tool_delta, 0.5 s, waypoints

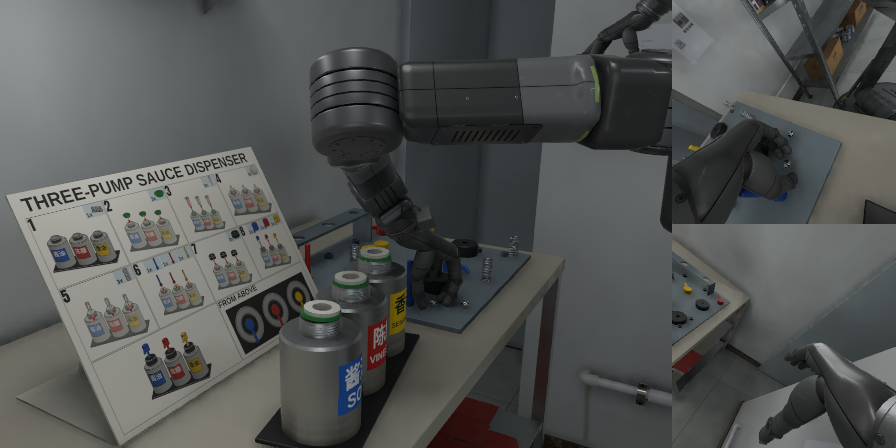R 623 51 1445, 0 100 0, -83 0 56, 96, tips 15 -12 123, 21 106 124, 4 106 125, -13 107 122, -28 104 102. L 162 397 953, 0 100 0, -89 -1 -46, 27, tips 15 -26 125, 24 -67 126, 6 -68 125, -10 -40 66, -21 -39 60. Base. Camera 421, 0 27 96, 100 0 0

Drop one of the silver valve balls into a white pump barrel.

R500500500500500500500t500500500 L500501501500500500488t500494500i500506500m500505500r500500500l500500500 B500500500
